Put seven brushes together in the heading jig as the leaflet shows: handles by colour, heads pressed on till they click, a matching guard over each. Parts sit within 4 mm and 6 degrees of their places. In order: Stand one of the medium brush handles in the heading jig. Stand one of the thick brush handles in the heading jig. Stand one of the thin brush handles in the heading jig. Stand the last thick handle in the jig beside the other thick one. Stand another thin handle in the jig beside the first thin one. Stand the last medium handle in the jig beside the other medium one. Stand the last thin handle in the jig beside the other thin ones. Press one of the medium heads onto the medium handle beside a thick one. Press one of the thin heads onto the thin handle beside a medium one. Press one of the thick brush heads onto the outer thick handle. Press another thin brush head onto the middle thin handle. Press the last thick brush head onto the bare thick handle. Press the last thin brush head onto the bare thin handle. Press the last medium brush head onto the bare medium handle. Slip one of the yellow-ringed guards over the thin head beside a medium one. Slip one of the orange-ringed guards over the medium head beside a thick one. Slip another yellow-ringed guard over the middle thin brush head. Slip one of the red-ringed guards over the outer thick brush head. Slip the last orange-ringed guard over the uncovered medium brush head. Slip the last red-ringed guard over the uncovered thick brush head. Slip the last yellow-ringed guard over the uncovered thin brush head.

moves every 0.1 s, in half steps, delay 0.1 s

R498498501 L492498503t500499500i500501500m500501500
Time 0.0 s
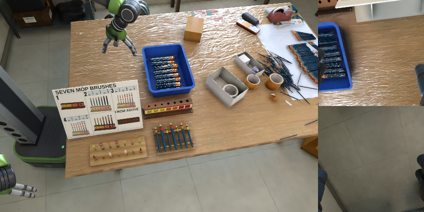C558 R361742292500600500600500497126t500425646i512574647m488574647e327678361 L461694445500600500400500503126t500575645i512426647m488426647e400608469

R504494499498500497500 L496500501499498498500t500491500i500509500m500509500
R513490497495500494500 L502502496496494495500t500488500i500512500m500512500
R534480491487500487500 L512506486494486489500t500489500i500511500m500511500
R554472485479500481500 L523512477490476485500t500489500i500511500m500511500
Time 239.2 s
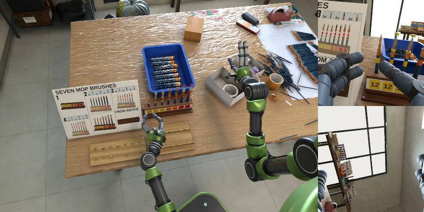C558 R601688440484474595504403474126t500425646i512574647m488574647e621740316 L496747383472501596596501528021t500520646i512481646m488482646e529741245

L376528427502496499500
L377526429
L377528429
L376528430500496500500
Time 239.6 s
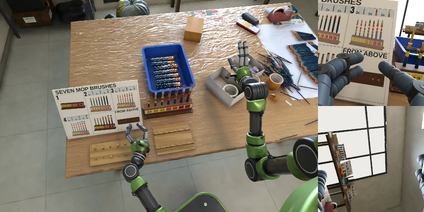C558 R601688440484474595504403474126t500425646i512574647m488574647e621740316 L477752371471501596596500529021t500520646i512481646m488482646e527741244

L377528429
L377528429500496500500
L377528429
L376528427
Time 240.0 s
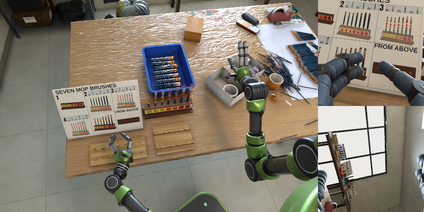C558 R601688440484474595504403474126t500425646i512574647m488574647e621740316 L457757360470500595595500530021t500520646i512481646m488482646e522740246

L380530432500496500500
L388536436
L406548449
L431564468500498500500
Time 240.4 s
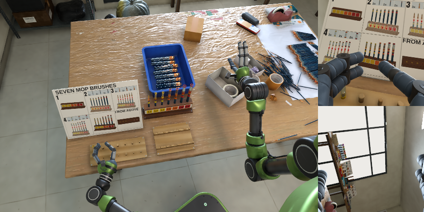C558 R601688440484474595504403474126t500425646i512574647m488574647e621740316 L438762349469500595595500531021t500520646i512481646m488482646e511738249

L454572490
L473570511
L483556526
L487538536
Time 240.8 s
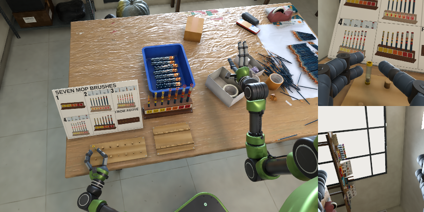C558 R601688440484474595504403474126t500425646i512574647m488574647e621740316 L428773346468499595595500532021t500520646i512481646m488482646e498733254

L490524536
L492514529
L496508518
L499502508
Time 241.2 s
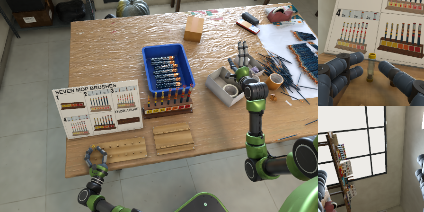C558 R601688440484474595504403474126t500425646i512574647m488574647e621740316 L426778351468500595595500532021t500520646i512481646m488482646e489727260

hold
hold
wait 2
Lt500496500i500503500m500504500
Lt500495500i500504500m500505500
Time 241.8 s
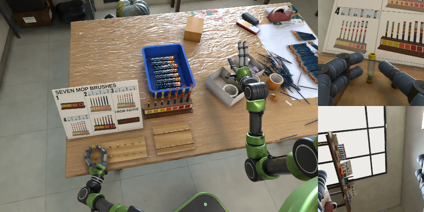C558 R601688440484474595504403474126t500425646i512574647m488574647e621740316 L426779353468500595595500532021t500520646i512481646m488482646e487726261

Lt500495500i500504500
Lt500495500i500504500m500505500
Lt500495500i500504500m500505500
Lt500495500i500504500m500505500
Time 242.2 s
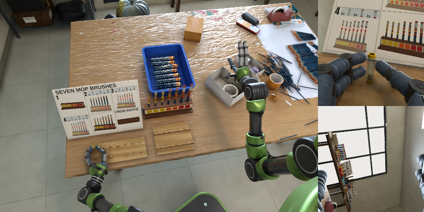C558 R601688440484474595504403474126t500425646i512574647m488574647e621740316 L426779353468500595595500532012t500514646i512485646m488486647e487726261

Lt500499500i500500501m500501500
Lt500496498i500502499m500503498
Lt500494497i500504498m500504498
L502492499
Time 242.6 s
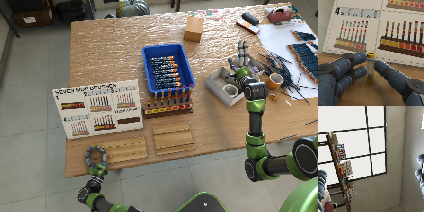C558 R601688440484474595504403474126t500425646i512574647m488574647e621740316 L426779353468500595595500532009t500513646i512486647m488488647e487726261

L502484499t500494498i500505498m500506498
L502464499
L503444500
L511422504
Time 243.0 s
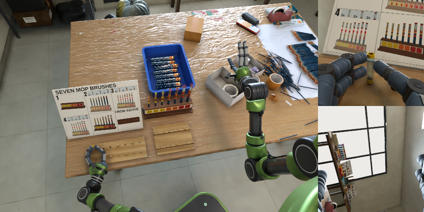C558 R600688440484474595504403474126t500425646i512574647m488574647e621740316 L426777353468500595595500532008t500512645i512487646m488488647e489727260

L526410513
L551412529
L574420546503502500500
L594430558503504500500
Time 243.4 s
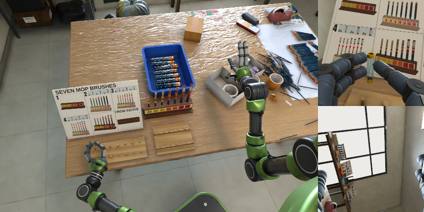C558 R601688440484474595504403474126t500425646i512574647m488574647e621740316 L428764355468501595595500532008t500512646i512487646m488488647e500733256

L606436566
L612440570
L614442570500504500500
L614442570
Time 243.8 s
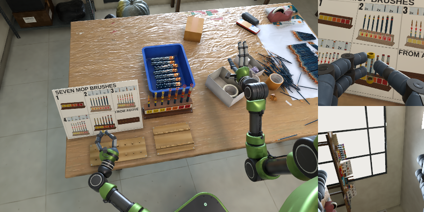C558 R601688440484474595504403474126t500425646i512574647m488574647e621740316 L444754365469500595595500531008t500512646i512487646m488488647e511737254

L614442570501504502500
L614442570503504500500
L614442570503504500500
L614442570502504499500
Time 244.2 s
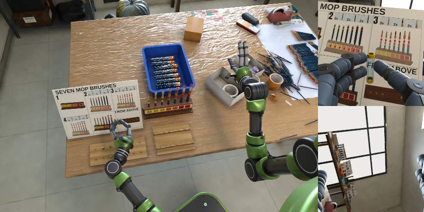C558 R601688440484474595504403474126t500425646i512574647m488574647e621740316 L462745377471500596596500529008t500512646i512487646m488488647e518739253

L614442570500504500500
L614442570500504500500
L610442571
L601450573500504500500
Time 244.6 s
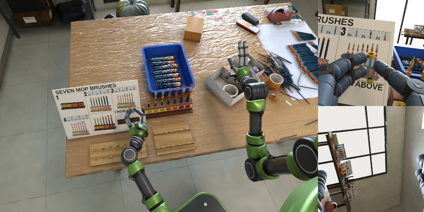C558 R601688440484474595504403474126t500425646i512574647m488574647e621740316 L480736389472500596596500528008t500512646i512487646m488488647e522739255

L587460574
L562474578
L541488577
L521496565
